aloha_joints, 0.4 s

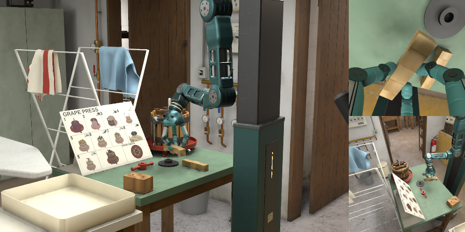R joints 23 -14 108 40 -99 97, 280 -11 113, -12 3 -99, -38 -92 1, 33, tips 0 -28 153, 20 12 151, -20 12 151. Torso joints 843. Base. Camera -900 1703 621, 56 -81 -18, -82 -57 0
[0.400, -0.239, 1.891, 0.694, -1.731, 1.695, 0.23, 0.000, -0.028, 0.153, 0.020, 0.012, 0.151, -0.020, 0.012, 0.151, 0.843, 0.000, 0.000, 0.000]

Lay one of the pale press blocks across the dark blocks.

[0.504, -0.026, 1.960, 0.716, -1.818, 2.022, 0.12, 0.000, -0.018, 0.148, 0.016, 0.007, 0.149, -0.016, 0.007, 0.149, 0.843, 0.000, 0.000, 0.000]
